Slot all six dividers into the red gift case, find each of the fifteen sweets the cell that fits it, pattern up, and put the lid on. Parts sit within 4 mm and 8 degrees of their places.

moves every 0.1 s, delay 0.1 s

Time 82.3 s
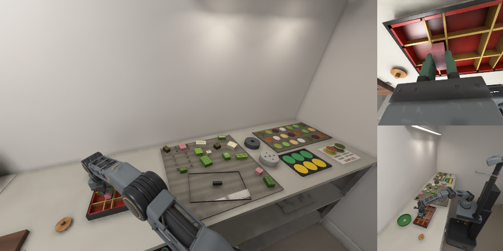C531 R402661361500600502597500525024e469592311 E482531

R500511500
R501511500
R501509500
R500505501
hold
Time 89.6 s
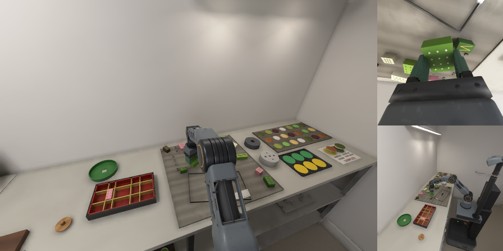C531 R504654405500600501425501434053e517570327 E482531

R440500471500478500500
R440499471500478501500
R440499470500478501500
R439500470500478500500
R439499471500478500500
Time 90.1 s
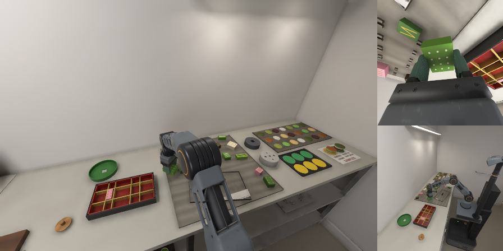C531 R473654390500600500457500410053e504567320 E482531

R440499471500478500500
R440500471499478501500
R440500471499478500500
R440499471500478500500
R442500472500479501500
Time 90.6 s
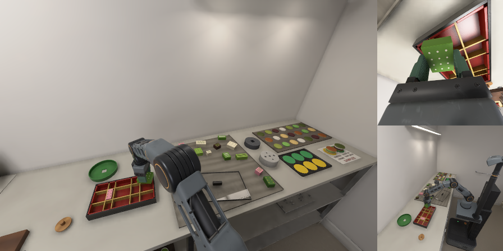C531 R441654376500600500495500400053e489571315 E482531

R449501475500482501500
R459504480500486501500
R474508487500491500500
R486510494
R495507498
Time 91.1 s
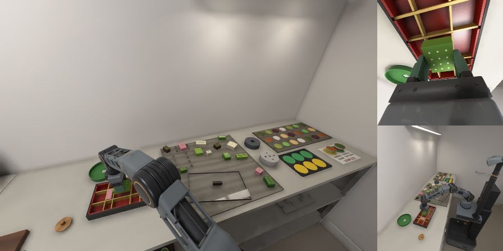C531 R417656365500600500524500403053e477579311 E482531

hold
R501500500
hold
hold
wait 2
R501503500
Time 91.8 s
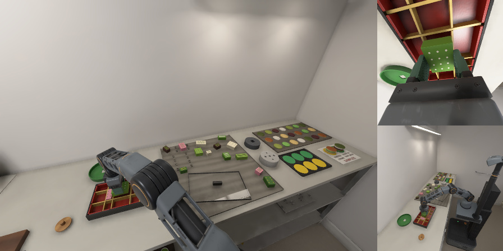C531 R415658364500600500525500403053e476581312 E482531

R502506501
R502509501
R501509501
R500511500
R500511500
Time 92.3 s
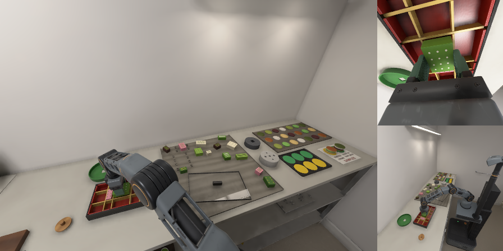C531 R416661364500600500525500403053e476581312 E482531

R500511500
R500508500
R501505499
hold
R500500500
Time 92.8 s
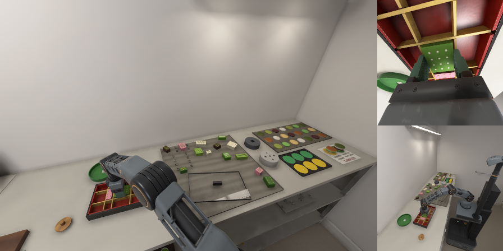C531 R416666364500600500525500403053e475583313 E482531

hold
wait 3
R500500500500500500510
R500500500501500500506
hold
hold
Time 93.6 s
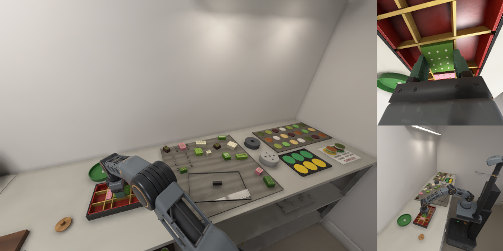C531 R416666364500600500525500403053e475583313 E482531

hold
hold
hold
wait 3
R501492500
R504484503500501500500
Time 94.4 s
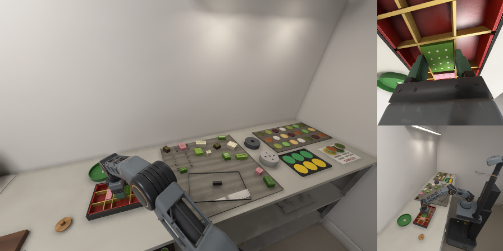C531 R416666364500600501525501403059e475583313 E482531

R514481512500505500500
R527484522501510501500
R540490531503517502500
R548494537504522503500
R551496540504525503500
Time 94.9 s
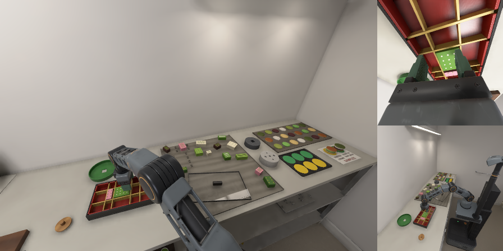C531 R426658372499600503511503401059e482577314 E482531

R551496541505525503500
R551496541505524503500
R552497541504524503500
R552497541504524504500
R551497540504524504500
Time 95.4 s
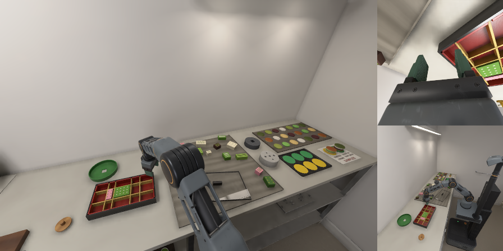C531 R453656392496599512467510406059e495572320 E482531

R551496540504523505500
R551497541504523505500
R551496541504523505500
R551497540503523506500
R551497540503524507500
